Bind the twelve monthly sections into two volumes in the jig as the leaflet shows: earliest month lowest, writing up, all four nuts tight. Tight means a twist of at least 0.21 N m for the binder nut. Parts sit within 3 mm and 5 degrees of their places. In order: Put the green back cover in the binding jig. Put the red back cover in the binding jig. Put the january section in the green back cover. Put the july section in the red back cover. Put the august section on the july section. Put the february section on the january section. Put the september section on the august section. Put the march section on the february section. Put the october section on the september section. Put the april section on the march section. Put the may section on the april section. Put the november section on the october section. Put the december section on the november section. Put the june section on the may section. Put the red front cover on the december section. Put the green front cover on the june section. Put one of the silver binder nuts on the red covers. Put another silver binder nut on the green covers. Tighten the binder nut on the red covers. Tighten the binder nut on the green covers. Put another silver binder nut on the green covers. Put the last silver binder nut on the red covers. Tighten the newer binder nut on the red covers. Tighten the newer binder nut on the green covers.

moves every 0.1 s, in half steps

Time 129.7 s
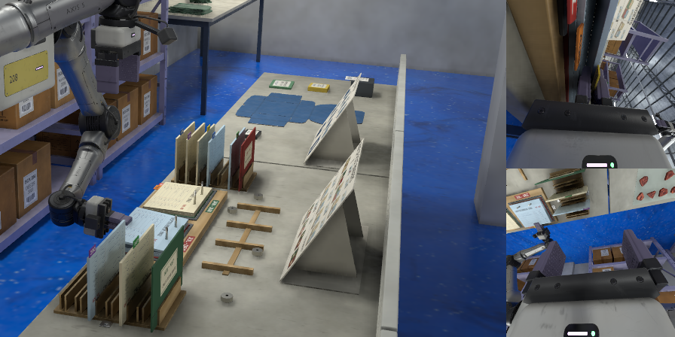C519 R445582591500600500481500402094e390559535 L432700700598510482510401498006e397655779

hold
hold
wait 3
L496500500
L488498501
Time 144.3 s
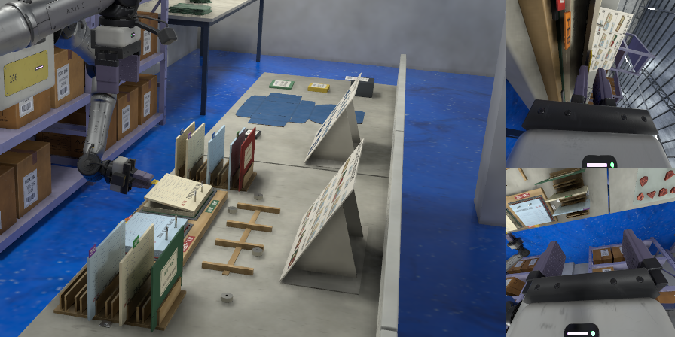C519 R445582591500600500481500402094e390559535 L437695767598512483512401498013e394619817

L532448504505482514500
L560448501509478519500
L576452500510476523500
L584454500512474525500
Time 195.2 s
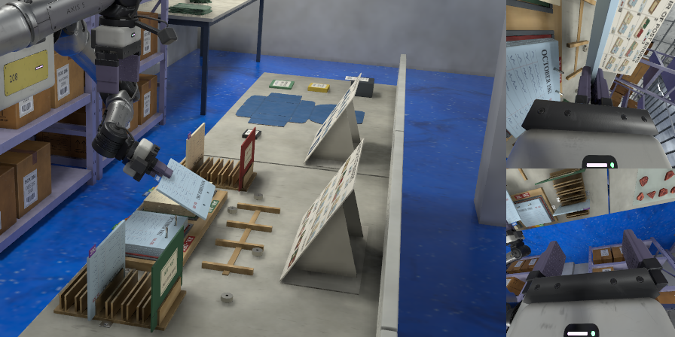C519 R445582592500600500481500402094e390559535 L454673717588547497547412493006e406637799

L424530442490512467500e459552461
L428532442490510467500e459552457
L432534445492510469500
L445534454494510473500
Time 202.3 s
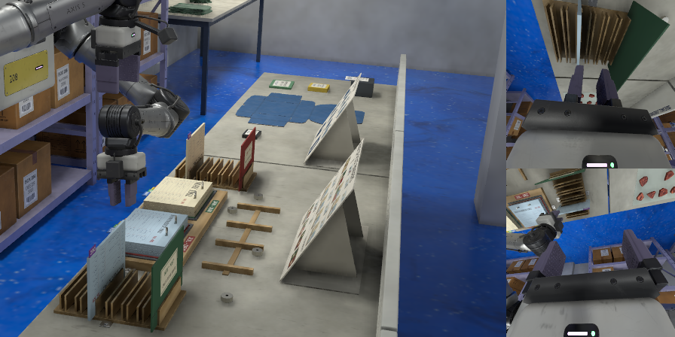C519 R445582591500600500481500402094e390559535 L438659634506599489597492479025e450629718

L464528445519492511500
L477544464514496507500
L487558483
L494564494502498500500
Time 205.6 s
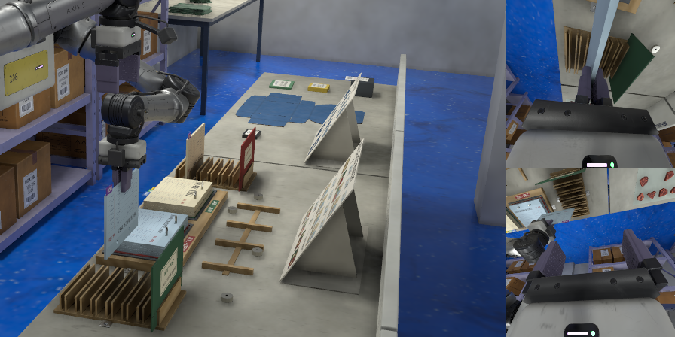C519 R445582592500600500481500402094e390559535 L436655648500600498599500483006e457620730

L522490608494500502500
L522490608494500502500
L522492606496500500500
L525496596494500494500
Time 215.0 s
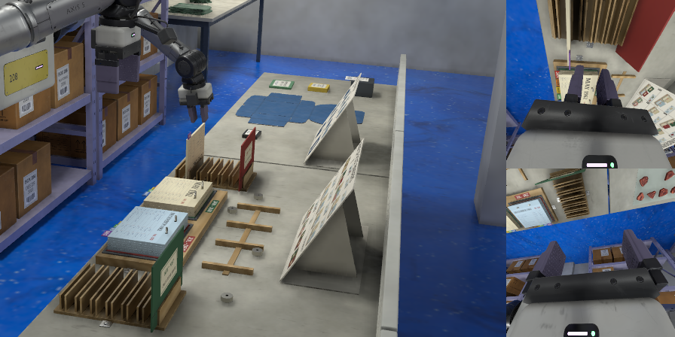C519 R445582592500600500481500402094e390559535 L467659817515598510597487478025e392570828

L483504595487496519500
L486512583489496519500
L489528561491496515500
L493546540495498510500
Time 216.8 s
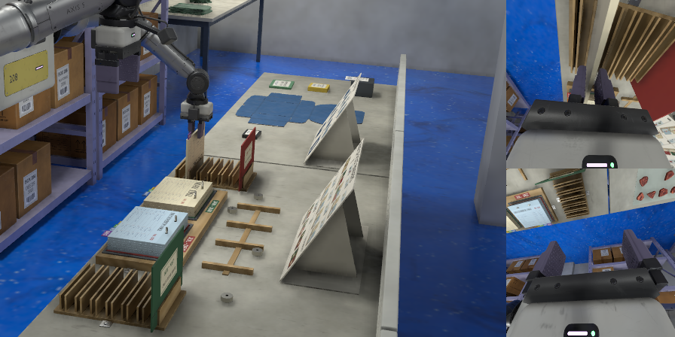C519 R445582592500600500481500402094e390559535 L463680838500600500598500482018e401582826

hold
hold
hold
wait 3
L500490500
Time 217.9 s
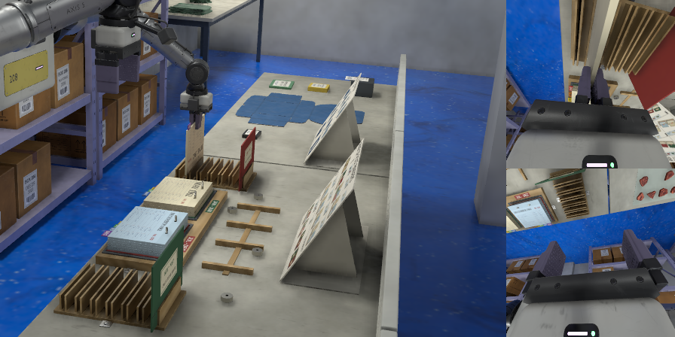C519 R445582592500600500481500402094e390559535 L462670836500600500598500482006e397577827

L493426455
L489432437
L486448421
L483466408500500500500
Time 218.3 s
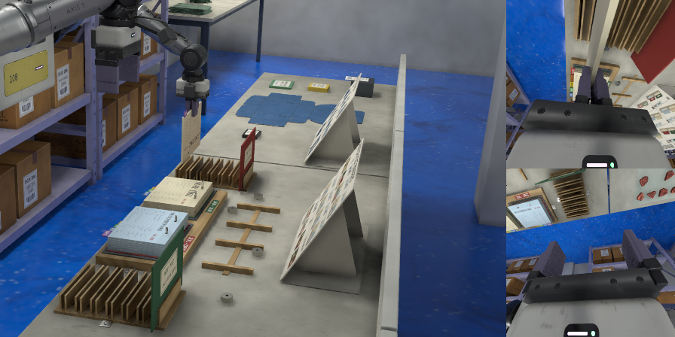C519 R445582592500600500481500402094e390559535 L460657821500600501598500482006e391569828

L481480400
L480490396502500500500
L480494396
L480496396
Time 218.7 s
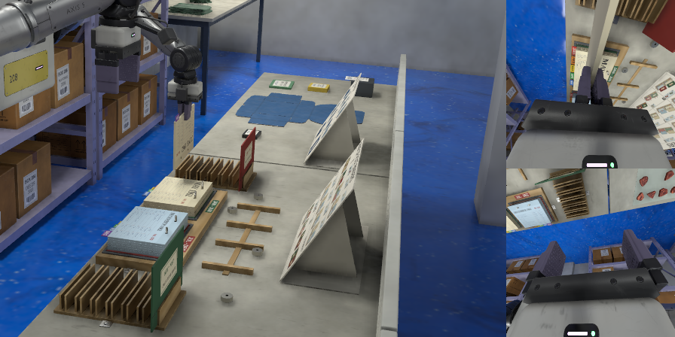C519 R445582592500600500481500402094e390559535 L456655802500600502598500482006e390569828

L482496398500500498500
L489498407500500494500
L498500416499500488500
L509502429498500478500
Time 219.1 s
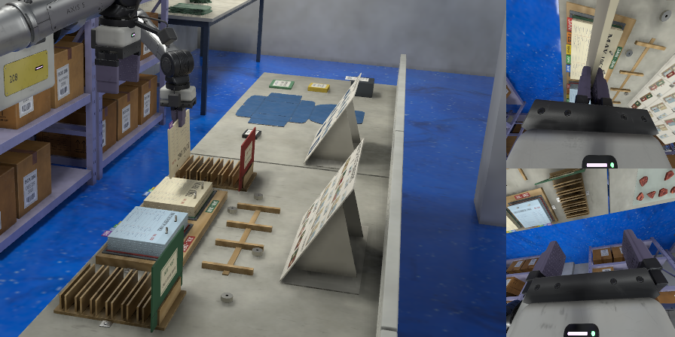C519 R445582591500600500481500402094e390559535 L455654780508600503598493483006e395573828

L516504441496502472500
L524508450494502467500
L528512452495502463500
L530514452495502463500
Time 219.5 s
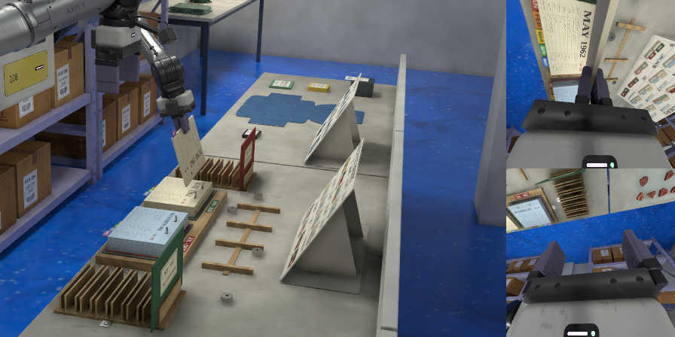C519 R445582592500600500481500402094e390559535 L460656770529596500594471482006e399577827

L530516454495500463500
L532518454495500463500
L532520454495500463500
L532522454495502463500e531542484
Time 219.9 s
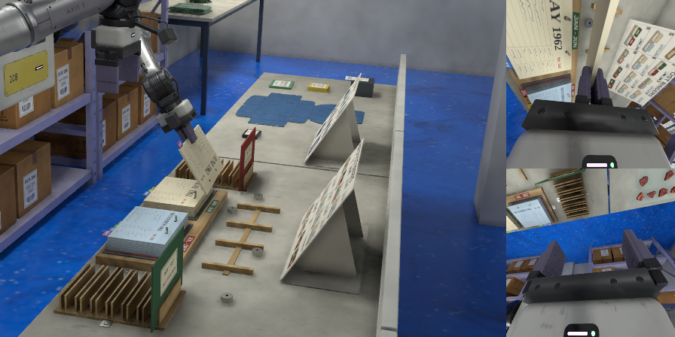C519 R445582592500600500481500402094e390559535 L467661759556582496581444483006e404586825

L533524456495500463500
L539524457495500463500
L538528455493500463500
L531530460493500463500
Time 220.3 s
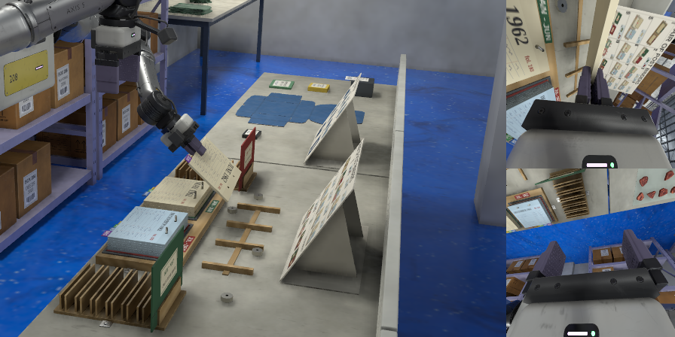C519 R445582592500600500481500402094e390559535 L475667749577564493563423486006e411597820

L520530471495500465500
L497528490494500469500
L473526510492502473500
L450526530492502475500
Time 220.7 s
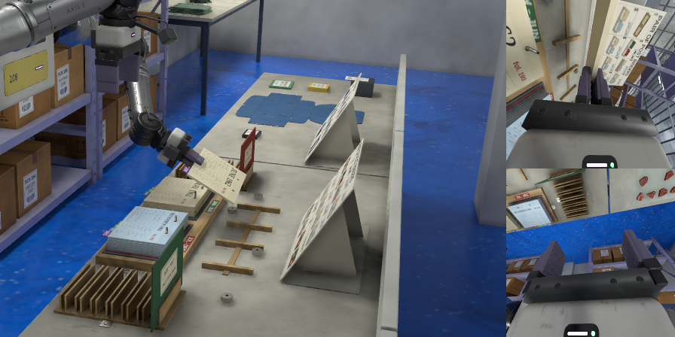C519 R445582591500600500481500402094e390559535 L473673748588545489545411490006e410606817

L435524543492502477500
L424524548494504477500
L422526550494504475500
L424528548494504475500
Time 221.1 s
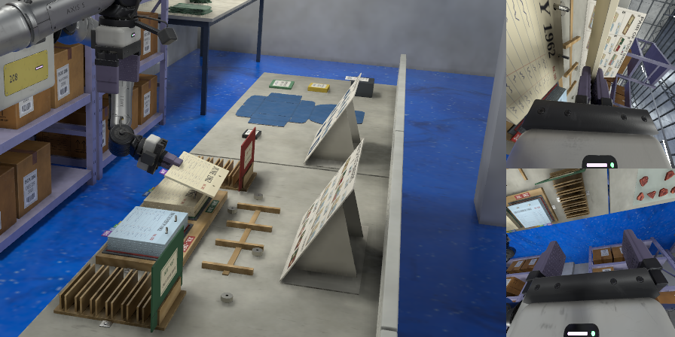C519 R445582592500600500481500402094e390559535 L457678758595529485528404494006e402606820

L430530547494502475500e482512501
L445530538494502479500
L462530525495502482500
L477528514497500486500
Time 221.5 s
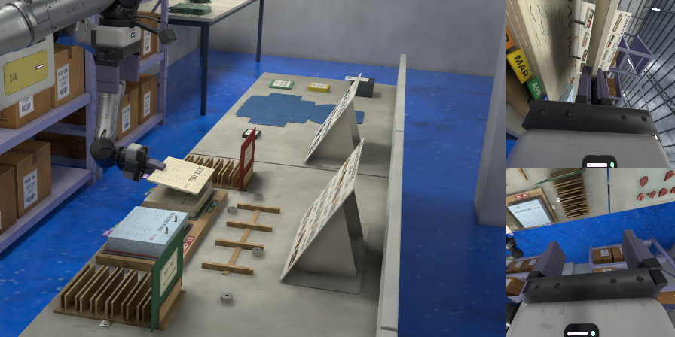C519 R445582592500600500481500402094e390559535 L445685765597514483514401497006e398610820

L490524505499500490500
L500518502498500494500
L502510500
L500504500
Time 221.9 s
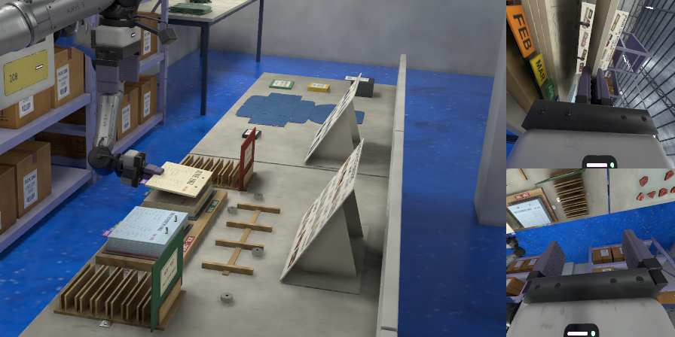C519 R445582591500600500481500402094e390559535 L445688766598510483510401498006e398614818

hold
L500500500500500498500
hold
hold
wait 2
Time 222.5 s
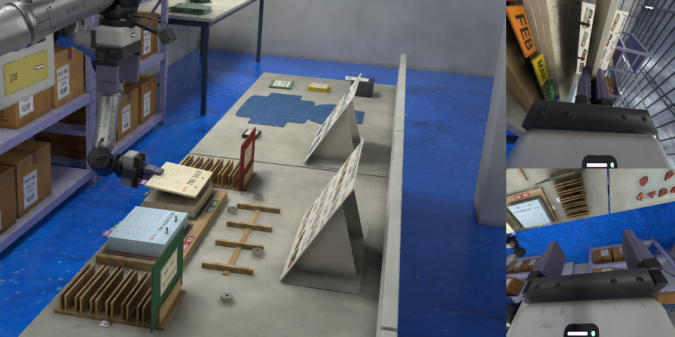C519 R445582592500600500481500402094e390559535 L445688766598510483510400498006e398615818

L500500502500502500500
L500502502
L500508502500502498500
L500512500
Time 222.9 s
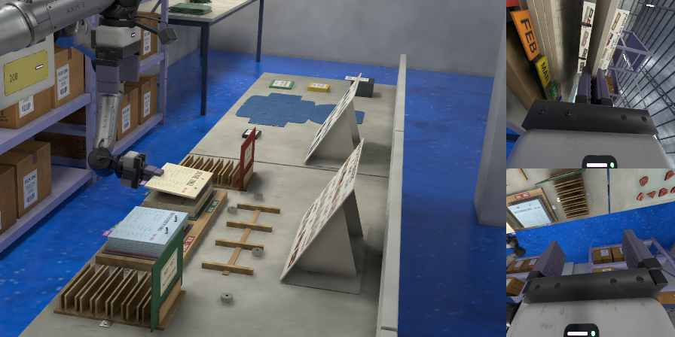C519 R445582592500600500481500402094e390559535 L445689766598510481510400498006e398615817

L500514500
L500514500
L500514500
L500512500
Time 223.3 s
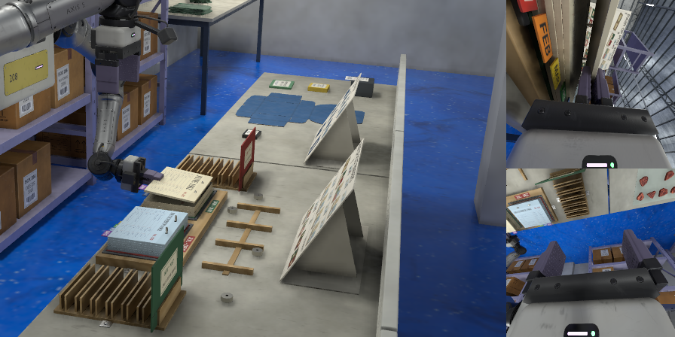C519 R445582592500600500481500402094e390559535 L445693766598510481509400498006e398618816

L500512500
L502512500
L500508500
L500504500500500500500
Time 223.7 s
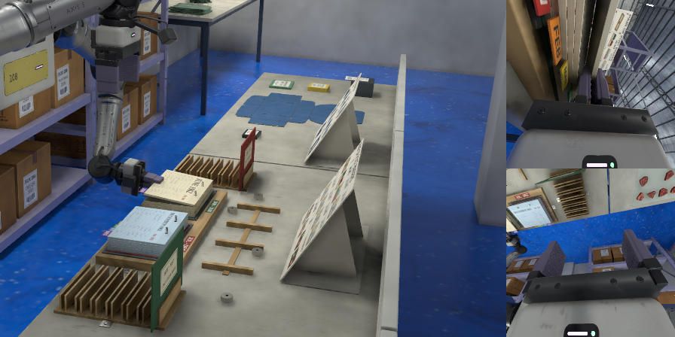C519 R445582591500600500481500402094e390559535 L445695766598510481509400498006e398619815

hold
hold
L500498500500500500510
L500498500500500500507
hold
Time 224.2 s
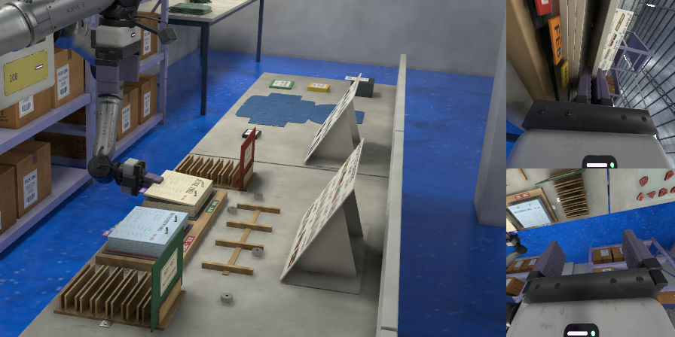C519 R445582592500600500481500402094e390559535 L445695766598510481510401498006e398619815

hold
hold
hold
hold
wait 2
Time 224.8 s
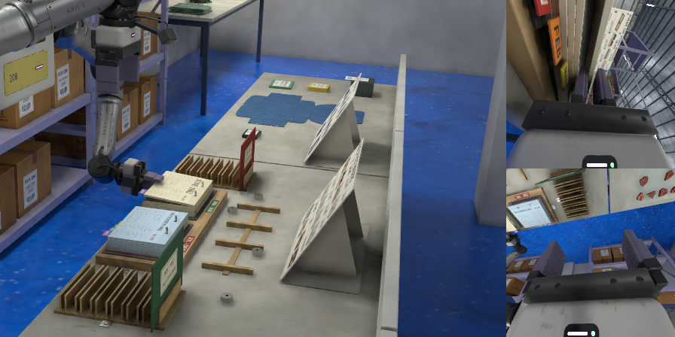C519 R445582592500600500481500402094e390559535 L445695766598510481510400498013e398619815

L494500502
L488500503
L475498506
L463496507
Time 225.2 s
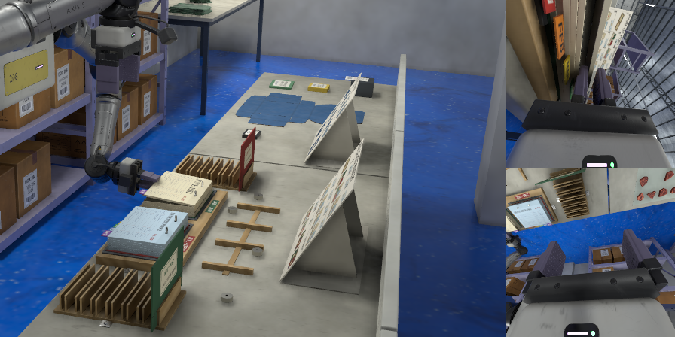C519 R445582591500600500481500402094e390559535 L441695767598510481510400498013e397619816

L453490510
L449480510
L459462509
L475444506500498502512
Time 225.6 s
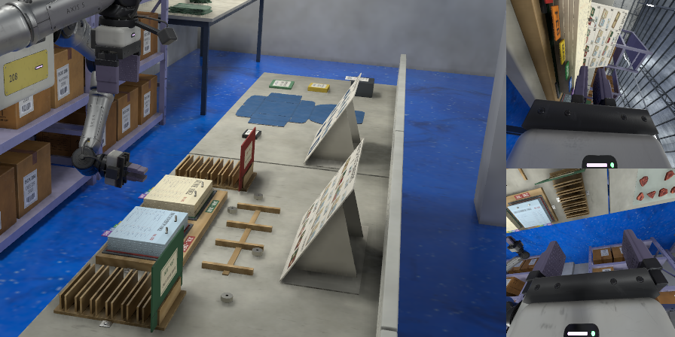C519 R445582591500600500481500402094e390559535 L432688768598510481510401498013e394615818

L508438507502494506500
L542440505505490510500
L572448503507484515500
L590460505509480519500
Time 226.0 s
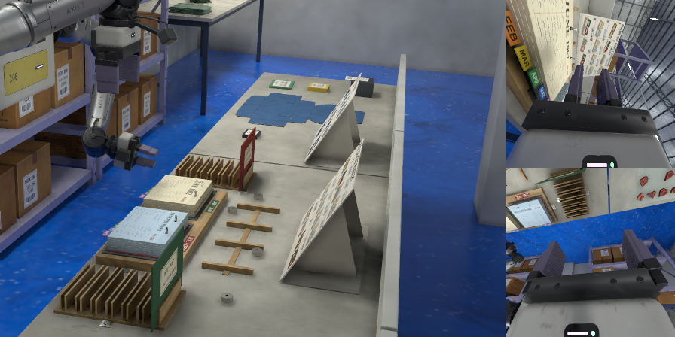C519 R445582592500600500481500402094e390559535 L442677770598520492520402496025e395603823

L598468505508478521500
L600470508510478521500
L598470507512478521500
L596470507512480521500
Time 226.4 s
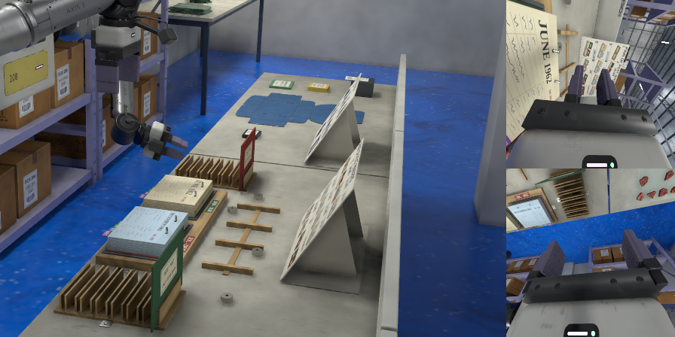C519 R445582592500600500481500402094e390559535 L463670772593535509536407492025e400598823

L591474511512482521500
L587476517514484523500
L578480526514486527500e529486494
L572484535512490531500
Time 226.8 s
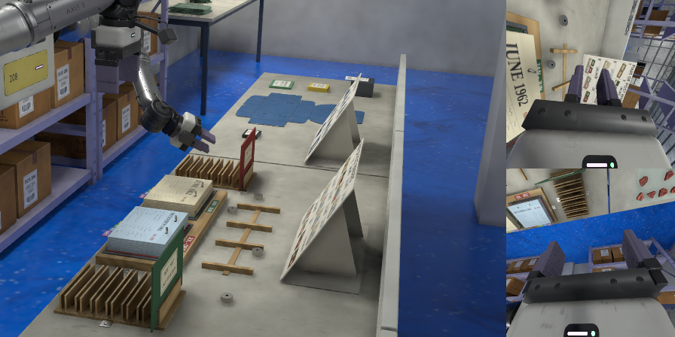C519 R445582591500600500481500402094e390559535 L481665776584550523553416489025e406596822

L563488545508492533500
L555490548505496535500
L552492550505498537500
L552490550505496537500
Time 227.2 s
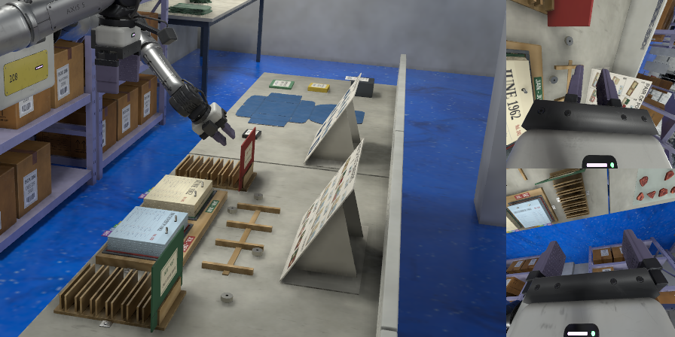C519 R445582592500600500481500402094e390559535 L492664786570566528571430487025e409592822

L550490550505496535500
L550490550505498535500
L548492552503498536500
L544490553499498536500
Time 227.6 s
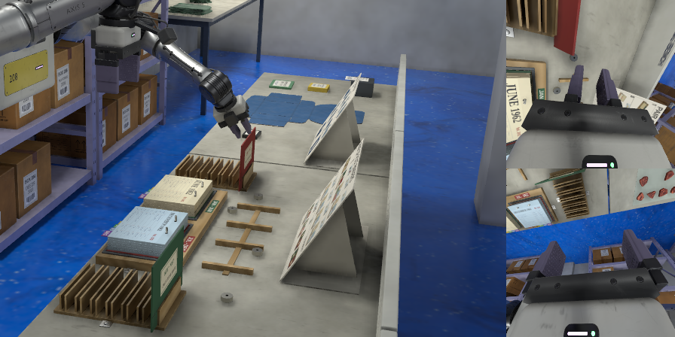C519 R445582592500600500481500402094e390559535 L504661798547583531588455488025e414592820

L532492555495502536500
L520492560491506533500
L509494563486508531500
L501494568482508531500
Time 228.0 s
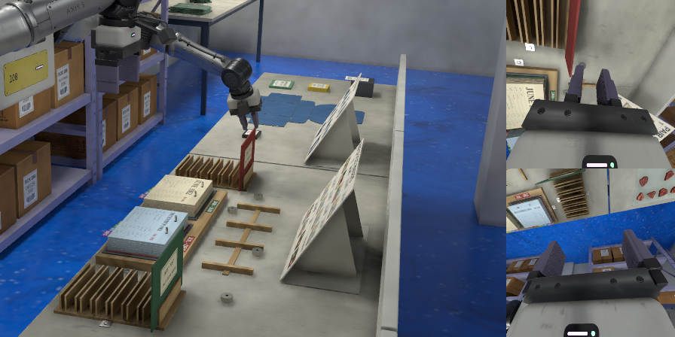C519 R445582592500600500481500402094e390559535 L508660811526594522596476487025e419592817

L497494568480508529500
L495496566480508529500
L495502560480508527500
L498510552482506523500
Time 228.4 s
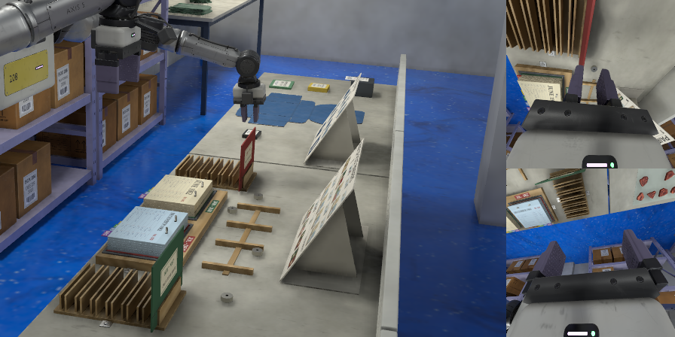C519 R445582592500600500481500402094e390559535 L507660825508600506598493484025e423593815

L497528540487504517500
L498544526493502512500
L497558514498500506500
L500564504
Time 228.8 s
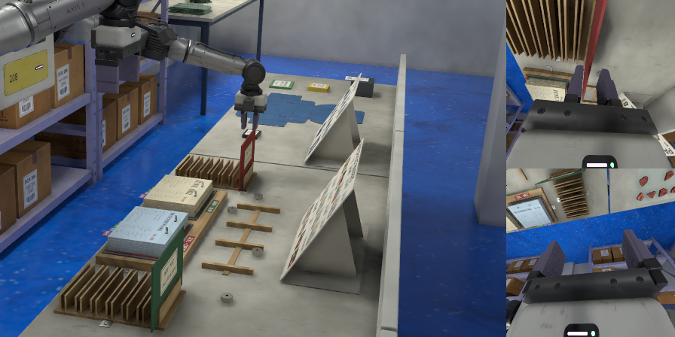C519 R445582592500600500481500402094e390559535 L506669830500600500599500483025e430599808

L500558500
L500548500
L500532502
L500520500
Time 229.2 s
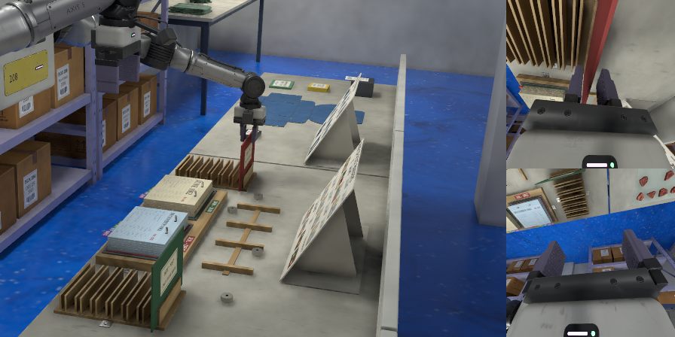C519 R445582591500600500481500402094e390559535 L506678830500600500599500483025e433605803

L500510500
hold
hold
hold
L500498498
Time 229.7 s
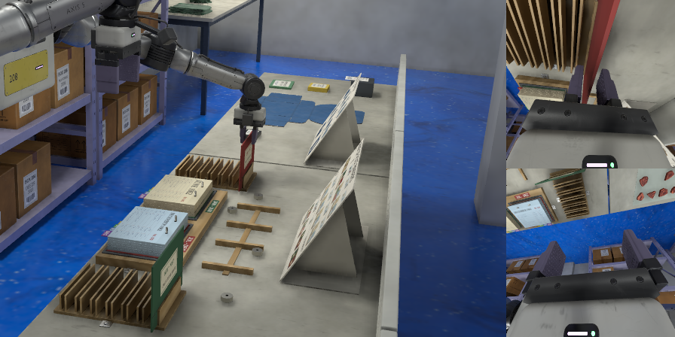C519 R445582592500600500481500402094e390559535 L506679830501600500599499483025e434605803

L498498494
L498500494
L498500494
L498500496
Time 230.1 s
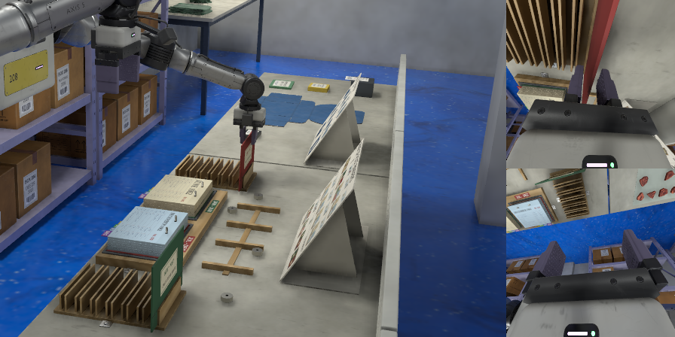C519 R445582592500600500481500402094e390559535 L506679829501600500599499483025e433605804

hold
hold
L500500500500500502475
hold
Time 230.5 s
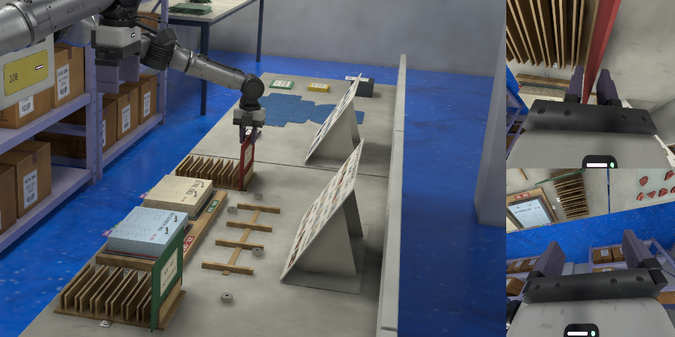C519 R445582592500600500481500402094e390559535 L506679829500600500599500483025e433605804

hold
hold
hold
hold
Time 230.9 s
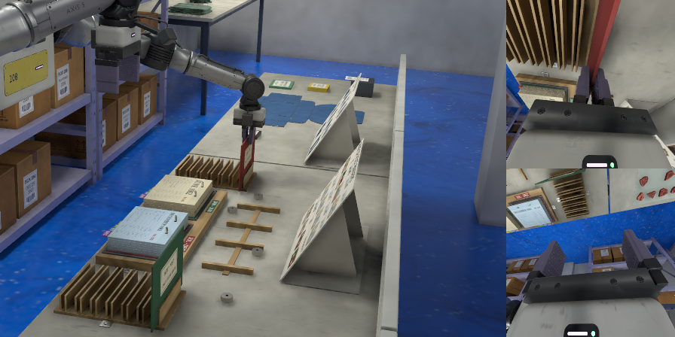C519 R445582592500600500481500402094e390559535 L506679829500600500599500483005e433605804

hold
hold
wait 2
L500490500
L500478498e493480514
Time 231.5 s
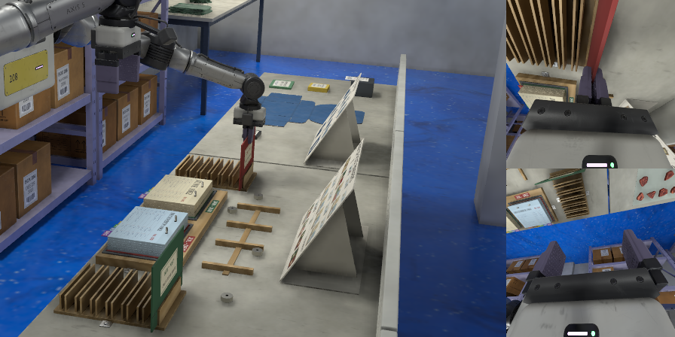C519 R445582591500600500481500402094e390559535 L506678828500600500598500483004e433605804

L498456494
L497438488
L494428471
L492426451
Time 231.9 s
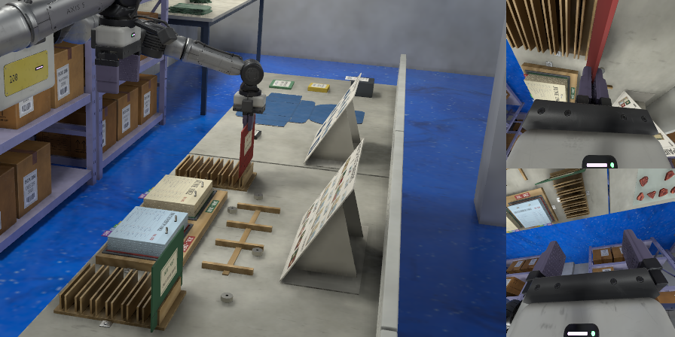C519 R445582592500600500481500402094e390559535 L505665824500600501599500483004e428597810

L487436431
L484450417
L481470402
L480486396
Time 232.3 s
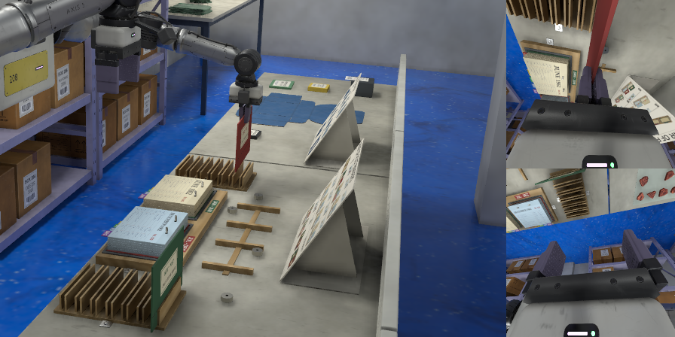C519 R445582592500600500481500402094e390559535 L502656805500600501599500483004e422592815

L480498390
L480502390500500500500
L480502390500500498500e513504491
L478502394500502496500
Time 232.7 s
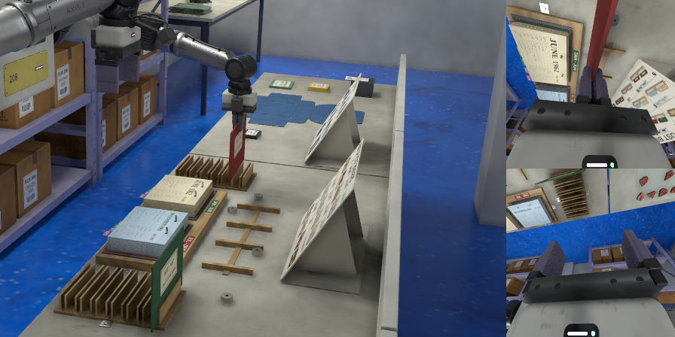C519 R445582591500600500481500402094e390559535 L497656782501600501599499483004e423593814

L477504400499502490500
L475508406497502482500
L474510414498502474500
L474512420496504468500
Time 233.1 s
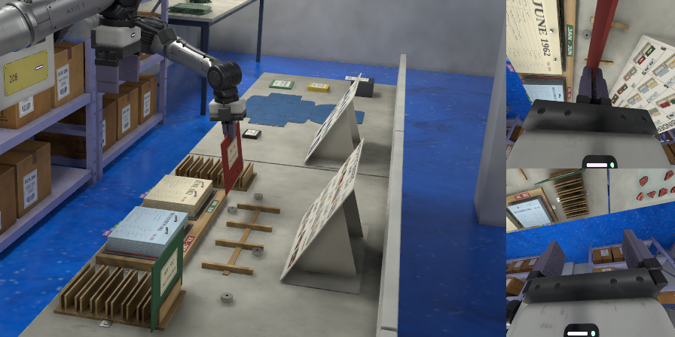C519 R445582592500600500481500402094e390559535 L492658762517599501597484481004e424595814

L474516424497504464500
L472518426497504462500
L474520426495502463500
L475524428495502463500
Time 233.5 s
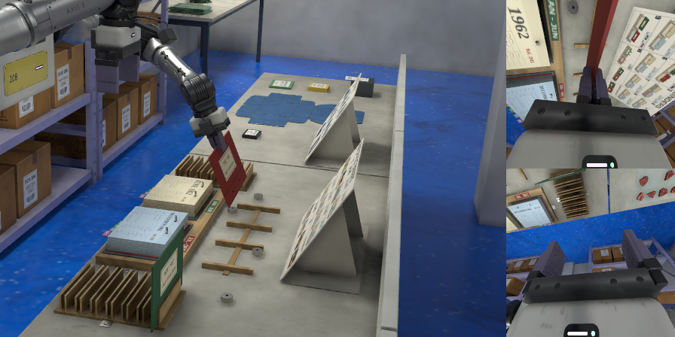C519 R445582592500600500481500402094e390559535 L488661748540592498590460480004e422600813

L479526428495502463500
L479526430495502463500
L475526434495502465500e504552474
L469526437493502465500
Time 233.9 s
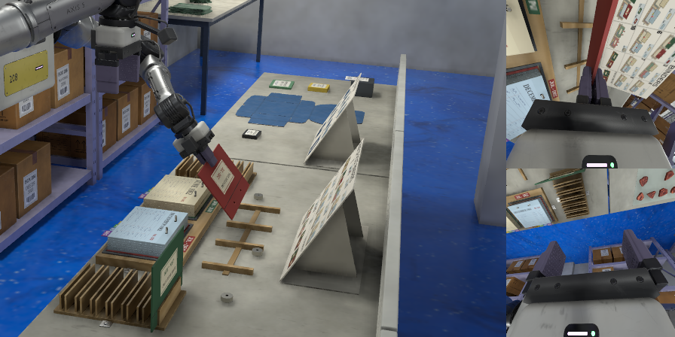C519 R445582591500600500481500402094e390559535 L482668731565576494574435481004e423610808

L456524441490500467500
L440522447490500469500
L427520452490500469500
L419520456490502471500
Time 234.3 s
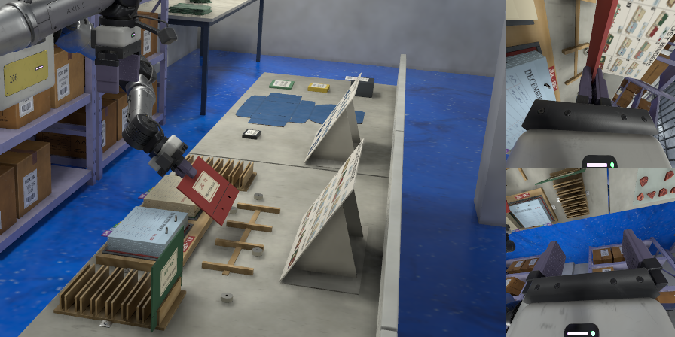C519 R445582592500600500481500402094e390559535 L469673720581558490557419486004e419624803

L415520455490502471500
L413520455490500471500e458562471
L413520455490500469500e457562465
L413522453490502469500e453564458
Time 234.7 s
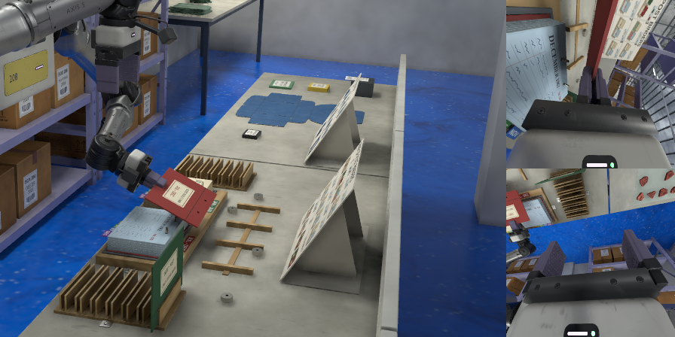C519 R445582592500600500481500402094e390559535 L450677710591538486538408492004e410637797

L415526451490502469500e451564454
L421526454492502469500
L437528461494502473500
L454528472496502478500
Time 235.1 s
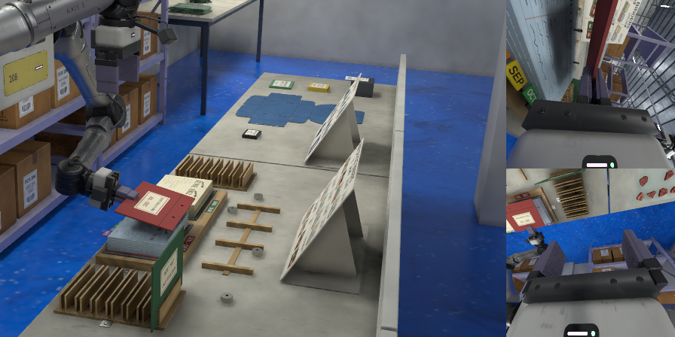C519 R445582591500600500481500402094e390559535 L435683701597518483518402497004e400649787

L475528484497500484500
L488524493497500490500
L498518500498500494500
L500512502
